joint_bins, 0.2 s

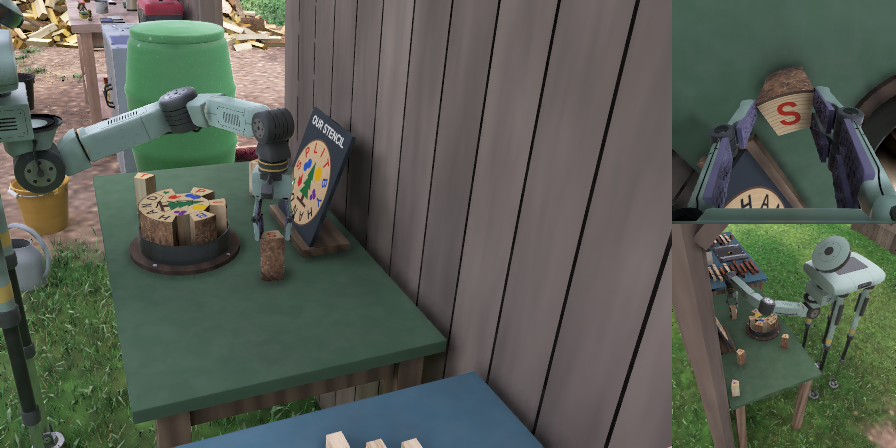R joints -1 108 87 76 73 97 43, 679 -373 123, 0 0 -100, -86 51 0, 52. Torso joints 585. Base. Camera 232 -1570 775, 40 80 -44, 90 -43 4

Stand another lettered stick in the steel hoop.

128 131 126 126 125 132 127 96 128 128 128 128
